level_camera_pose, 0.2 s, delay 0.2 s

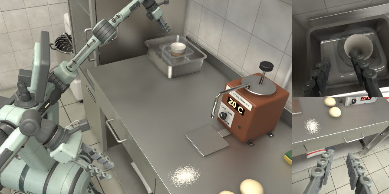R -92 666 508, 71 70 -2, -4 1 -100, 28. L 137 702 1512, 52 82 23, 46 -5 -88, 43. Camera 918, 2 62 78, 100 -3 0
R477666377571570498496501400028 L534675628552582523546495412043

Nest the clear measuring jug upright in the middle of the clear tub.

L523668620552582523546495412105
